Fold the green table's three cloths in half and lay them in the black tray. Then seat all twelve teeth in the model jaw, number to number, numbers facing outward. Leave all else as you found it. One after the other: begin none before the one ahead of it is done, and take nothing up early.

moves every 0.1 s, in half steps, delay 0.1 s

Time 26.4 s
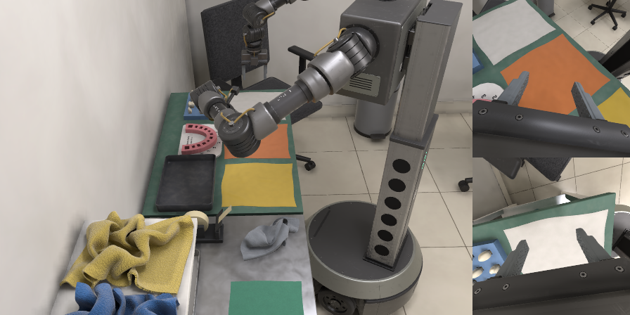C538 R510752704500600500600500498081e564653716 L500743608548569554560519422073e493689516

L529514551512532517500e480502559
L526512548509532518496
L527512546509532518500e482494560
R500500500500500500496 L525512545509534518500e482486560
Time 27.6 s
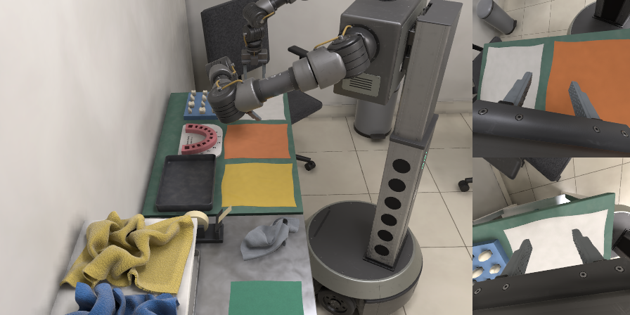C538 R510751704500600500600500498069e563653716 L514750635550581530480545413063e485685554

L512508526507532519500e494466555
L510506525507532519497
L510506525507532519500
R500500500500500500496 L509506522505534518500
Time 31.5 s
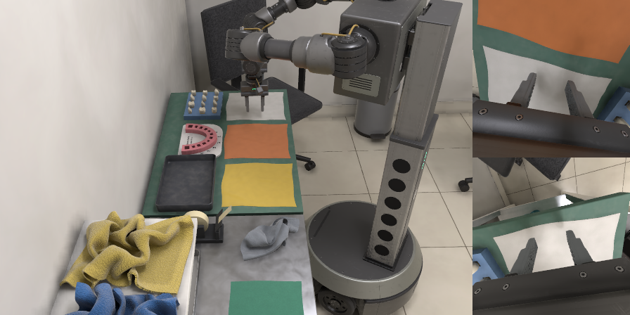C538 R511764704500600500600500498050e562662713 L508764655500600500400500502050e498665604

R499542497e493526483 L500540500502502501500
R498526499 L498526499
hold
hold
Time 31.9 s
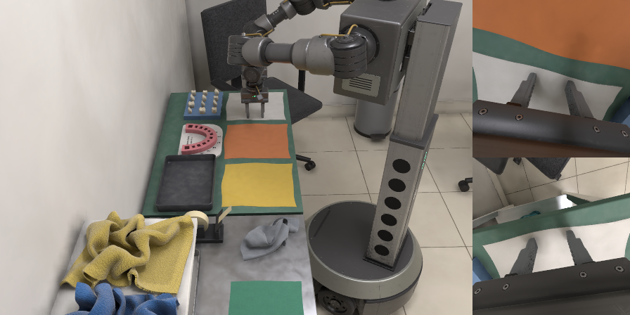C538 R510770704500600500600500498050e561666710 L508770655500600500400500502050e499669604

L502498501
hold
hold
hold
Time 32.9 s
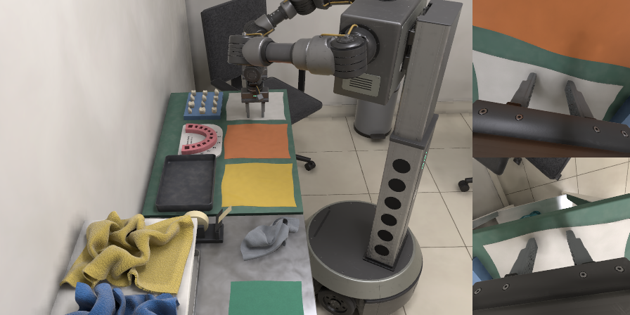C538 R510770704500600500600500498050e562666711 L509770655500600500400500502050e499668604

R501506498 L500504500
R500506500 L502506501
R500506500 L502506501
L500506500
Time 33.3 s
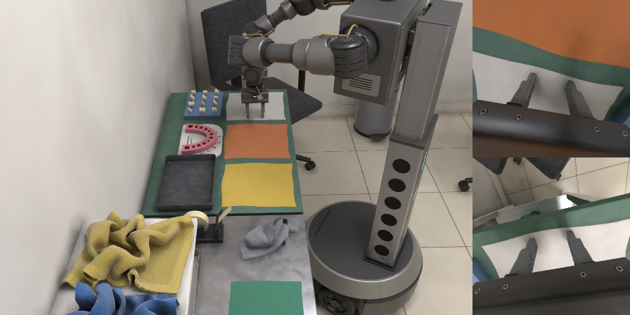C538 R510771704500600500600500498050e561667710 L509771655500600501400500502050e499669604

R500506500500500500494 L500508500500500500494
hold
R500506500500500500494 L500506500498500499493
L500506500
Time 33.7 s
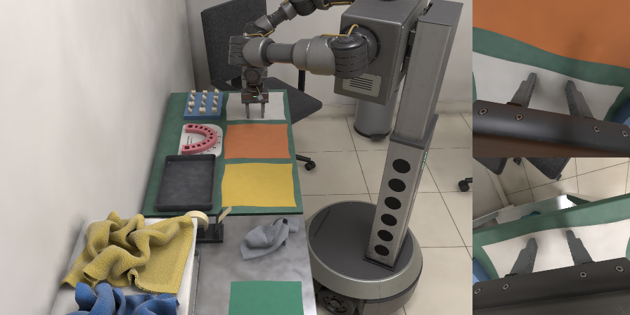C538 R511771704500600500600500498045e561667710 L509771655500600500400500502044e499669605

R497506501500498500494 L500506500500500500495
hold
R500506500
L498506499
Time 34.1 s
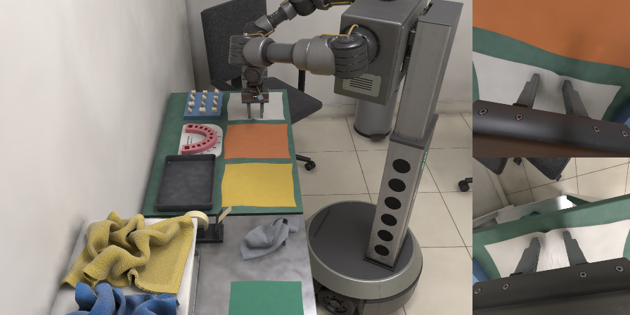C538 R511771704500600501600500499040e561667710 L509771655499600500400499502040e500669605

R500506500499500502494 L498506499500500500494
hold
hold
hold
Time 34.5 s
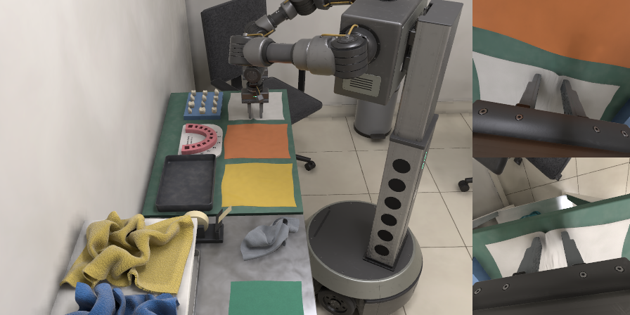C538 R511771704499600500600501498034e562667711 L509771655499600500400499503035e499669605

R497506501500500500495 L498506499500500500494
hold
hold
hold
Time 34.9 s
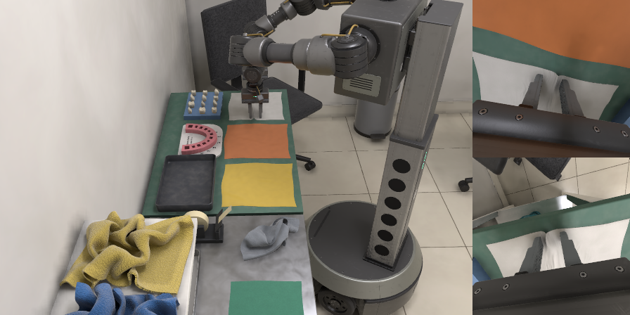C538 R511771704500600500600500498030e561667710 L509771655499600500400499503030e499669605

R497506501500500500493 L498508499500500500494
hold
L501506498
hold
R498506499499500502495 L498506499498500499494
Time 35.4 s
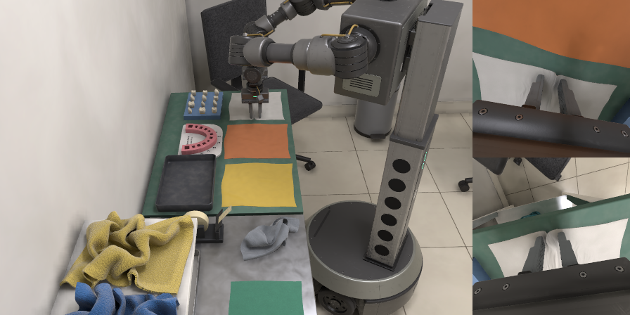C538 R511771704500600501600500498024e561667710 L509771655499600501400499502024e499669604

hold
hold
hold
R498504499498500499494 L500508500500500500495
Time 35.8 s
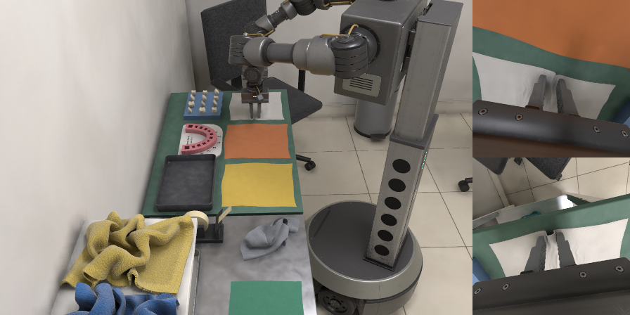C538 R511771704499600500600501498020e562667711 L509771655499600500400499502019e499669605

R498506499
R499506502500500500500 L501506498
hold
R499506502500500500495 L500506500501500498495
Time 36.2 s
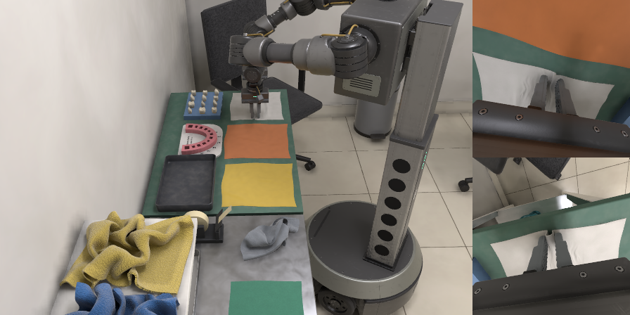C538 R511771704500600500600500498014e561667710 L509771655499600500400499502015e499669605

hold
hold
hold
R499506502500500500496 L500508500498500499497
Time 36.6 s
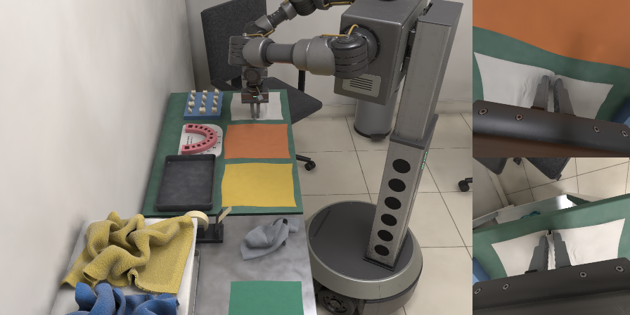C538 R511771704500600500600500498011e561667710 L509771655500600501400500502010e499669604

hold
L503506499
hold
hold
R499506502500500500490
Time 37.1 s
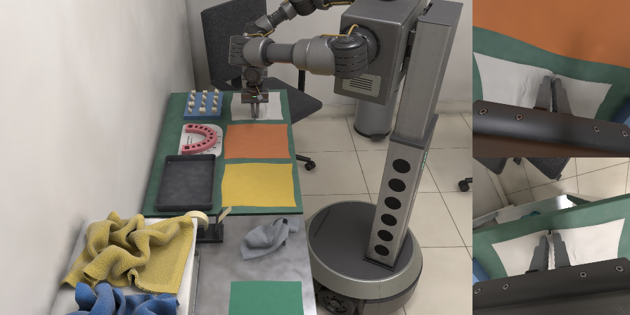C538 R511771704500600500600500498010e561667710 L508771656499600500400499502006e499669605

hold
hold
L503508499
hold
R500506500 L501506498
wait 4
L503508499
R500508500
L503506499
R500506500
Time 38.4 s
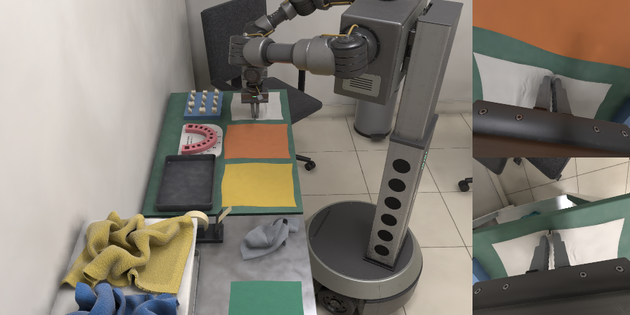C538 R510771704500600500600500498009e561667710 L508771655500600500400500502006e499669605

hold
hold
hold
hold
L501508498
hold
hold
L503506499
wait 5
L501508498
hold
hold
R500508500 L503506499
hold
R500506500
hold
L501508498
hold
L503506499
hold
hold
hold
hold
L501508498
hold
hold
L503506499
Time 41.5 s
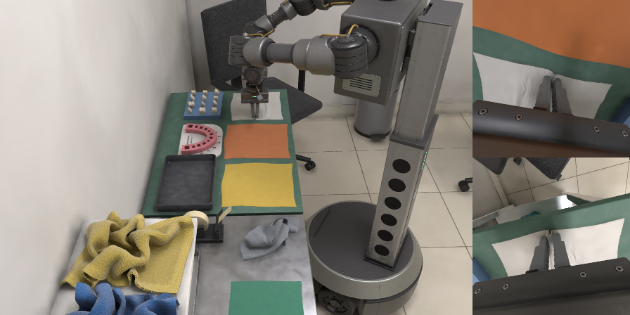C538 R510771704500600500600500498009e561667710 L508771656500600500400500502006e499669605

R500508500
hold
R500506500
L501508498
hold
hold
L503506499
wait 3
R500504500 L501504498
R500500500 L501500498
R500492500 L501492498
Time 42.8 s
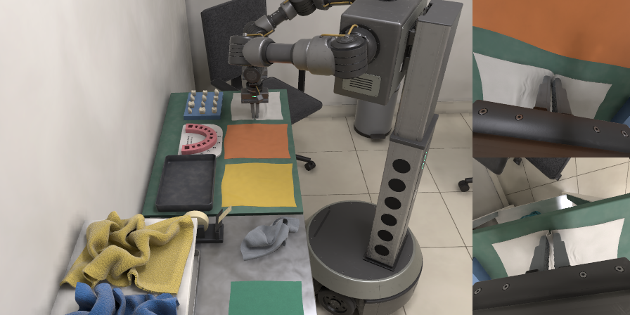C538 R510771704500600500600500498009e561667710 L508771655500600500400500502005e499669604

R499484502 L501484498500500500495
R499474502 L500474500
R500468500 L500468500
R498464499 L500466500
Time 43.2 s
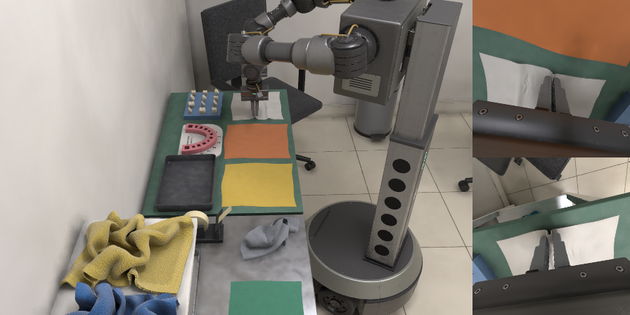C538 R510766704500600500600500498009e562663712 L508766655500600500400500502002e498666604

R498462499 L500462500
R498460499 L500458500
R497456501 L498456499
R500456500 L499456497
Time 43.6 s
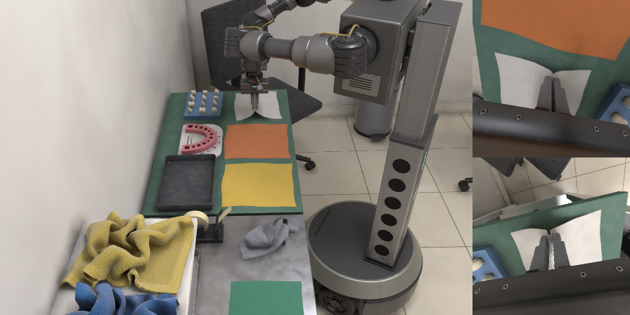C538 R510757704500600500600500498009e562657714 L508757655500600500400500502002e496660603

R498454499 L500454500
R500454500 L500454500
R497452501 L500454500
R498454499 L500454500
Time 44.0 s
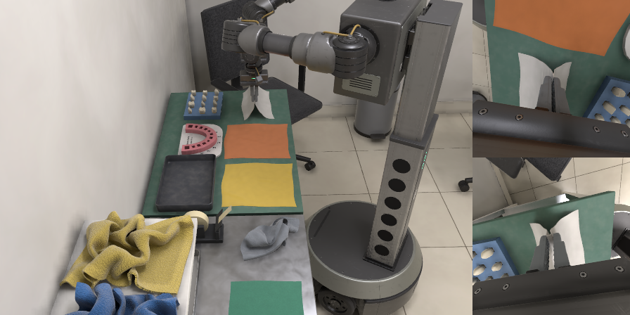C538 R510747704500600500600500498009e563650716 L508747655500600500400500502002e495653602

R498456499 L501456498e498456499
R500458500 L498458499e502450501
R499460502 L500460500e504458502
R499466502 L500464500498498499500
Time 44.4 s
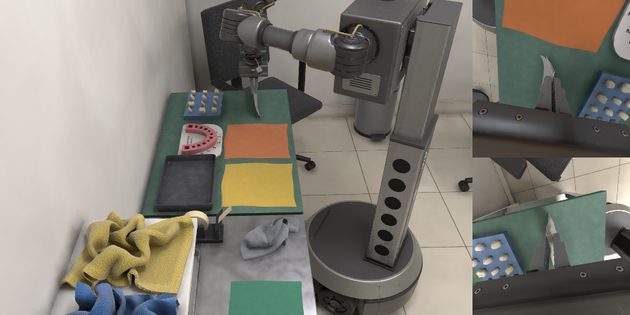C538 R509738704500600500600500498009e564645717 L508738655500600500400500502002e495644601

R497468501 L498468499
R498474499 L499474497
R498476499 L500478500
R500484500 L500484500
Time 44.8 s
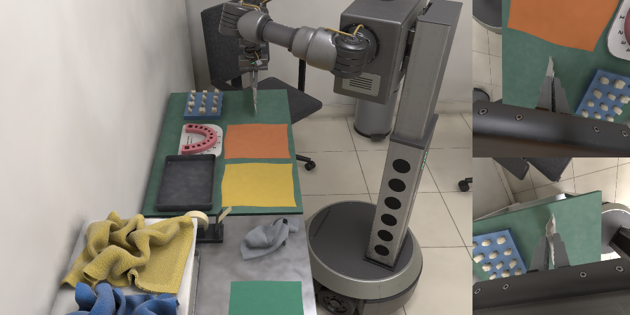C538 R509732704500600500600500498009e565640717 L508732655500600500400500501002e495640601

R502492501 L500490500
R500496500
hold
R500500500500498500500
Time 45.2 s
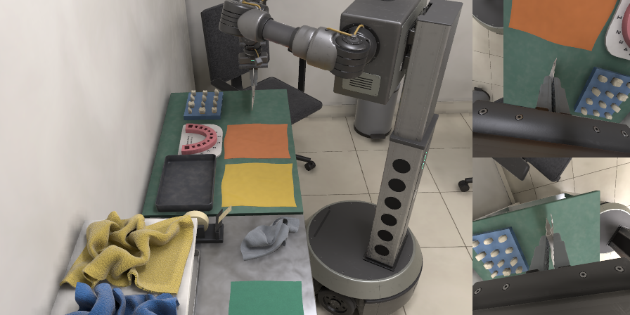C538 R509731704500600500600500498009e565640717 L508731655500600500400500501002e495639601

hold
hold
hold
hold
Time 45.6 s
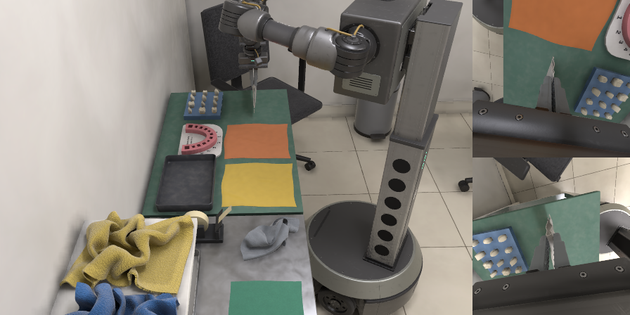C538 R509731704500600500600500499009e565640717 L508731655500600500400500501002e495639601

hold
hold
B500500507
B500500519
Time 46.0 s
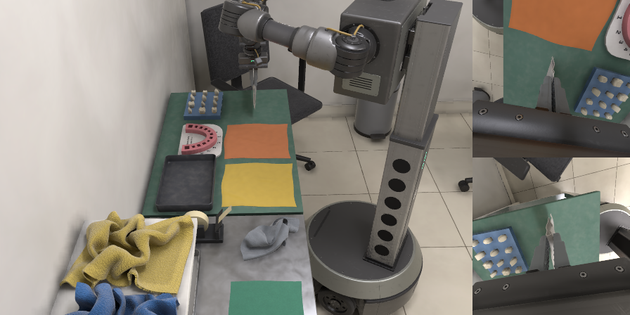C538 R508731704500600500600500499009e564640716 L508731655500600500400500501002e495639600

R499500497 L499500497 B500500533
R496498494 B500500544
R496498494 B500500554
L500500496 B500500563
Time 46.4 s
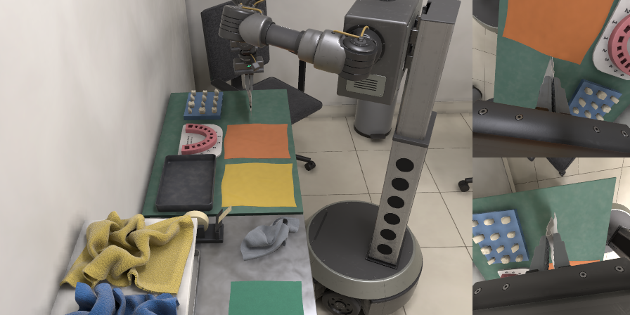C538 R495731688500600500599500512009e549640708 L501731640500600500401500489002e495639584

R501500498 B500500570
L501498498 B500500574
R499500497 B500500576
B500500576
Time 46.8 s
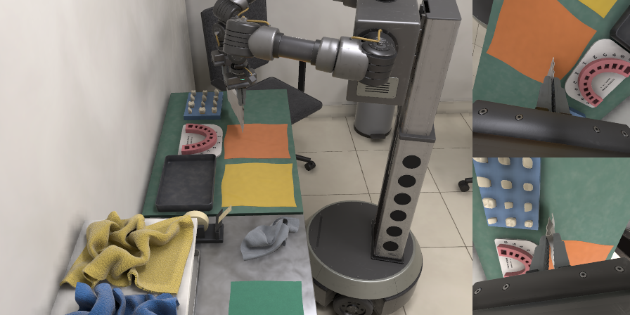C538 R478731658500600500594500533009e526640689 L494731612500600500406500467002e500639556

B500500574
B500500571
B500500563
R501498503 B500500556
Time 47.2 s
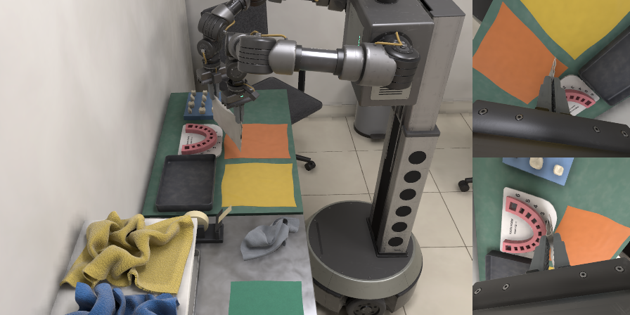C538 R468731626500600500585500553009e508640667 L493731584500600500415500448002e511639531

B500500545
L501500503 B500500534
R500500504 B500500522
L500500504 B500500510
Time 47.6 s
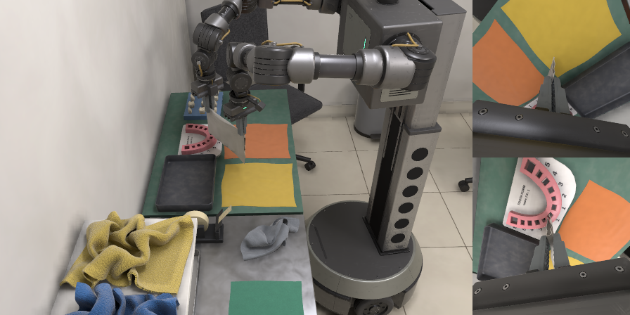C538 R465731609500600500579500562009e501640654 L495731570500600500421500439002e519639520

R502500505 L500500504500500500500
hold
hold
hold
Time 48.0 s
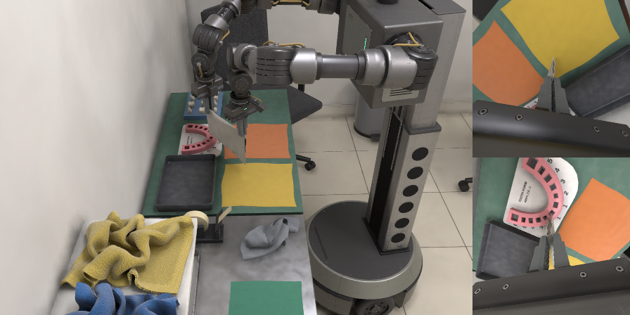C538 R465731609500600500579500562009e501640654 L495731571500600500421500439002e519639520

hold
hold
hold
hold
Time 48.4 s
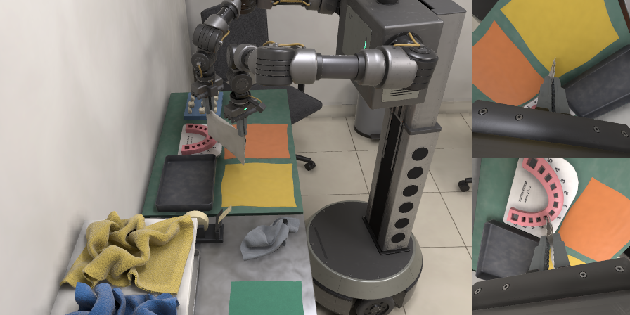C538 R465731609500600500579500562009e501640654 L495731571500600500421500439002e519639520

hold
hold
hold
hold
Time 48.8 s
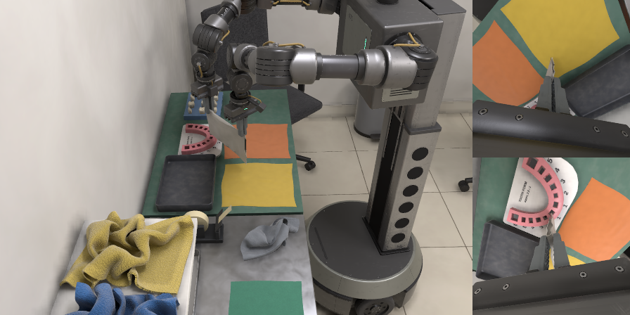C538 R465731609500600500579500562009e501640654 L495731571500600500421500439002e519639520

hold
hold
hold
hold
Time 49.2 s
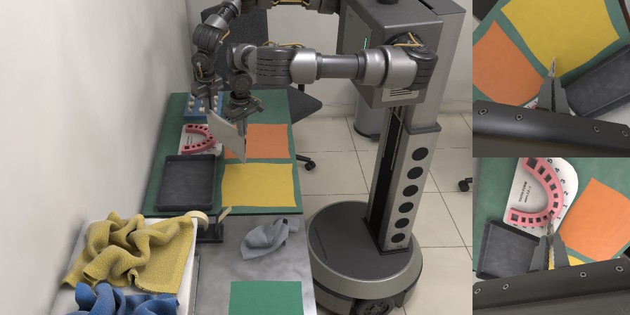C538 R465731609500600500579500562009e501640654 L495731571500600500421500439002e519639520

hold
hold
hold
hold
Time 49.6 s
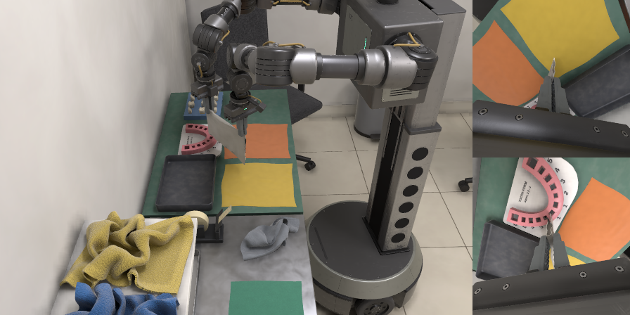C538 R465731609500600500579500562009e501640654 L495731571500600500421500439002e519639520

hold
hold
hold
L499498497
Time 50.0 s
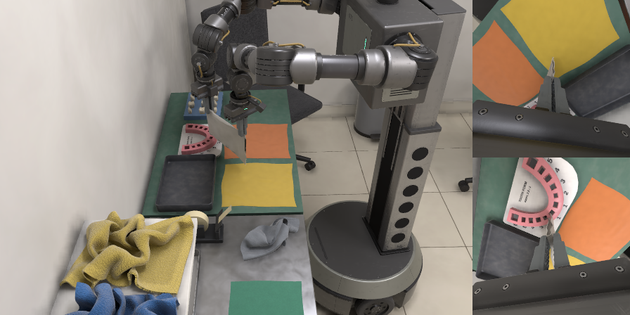C538 R465731609500600500579500562009e501640654 L495731571500600500421500439002e519639520

R496494489498506504500 L488494483498506504500
R493488477497514505500 L476490466497512507500
R492486470495516506500 L472488458495514506500
R488486470495516506500 L468486456495514506500
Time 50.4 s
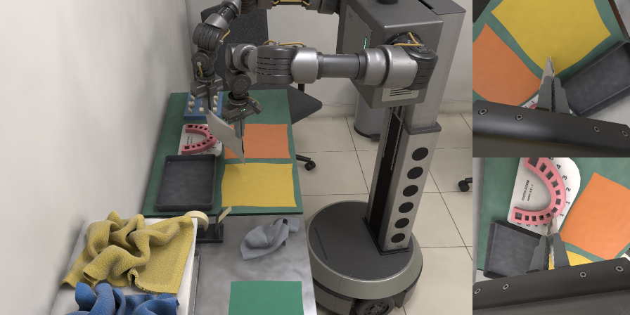C538 R464729605497600498583504556009e501639653 L491729565497600498417496444002e520637517

R487488472496514509500 L464486459496516509500
R486490473496514509500 L464488460496516509500
R486490473496514509500 L463490462496514509500
R484490473496514509500 L463490462496514509500
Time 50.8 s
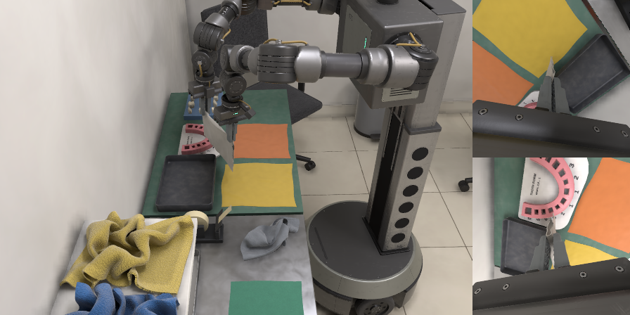C538 R461727599490599495588511546009e501639650 L484727556491599495412489454002e521634513

R482492473496514509500 L462494464495514511500
R482494473496514509500 L457494464495514511500
R481496475496514509500 L456496466496514509500
R481498475495514511500 L456496466497514510500
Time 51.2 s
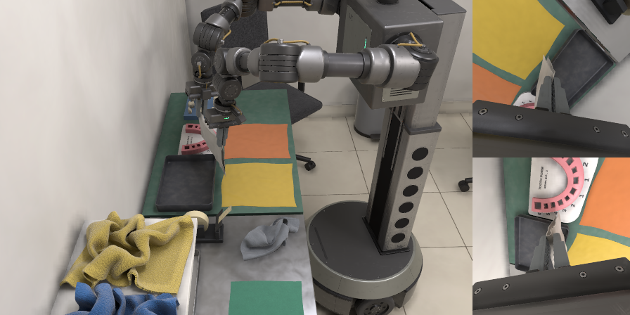C538 R457726594483598494591518536009e501640647 L475726548483598493408482464002e521632510

R478500476497516512500 L454498467497516512500
R476500475497516512500 L452498466497516512500
R471498473497516512500 L445500467496516513500
R466498473496516513500 L439502464498516514500
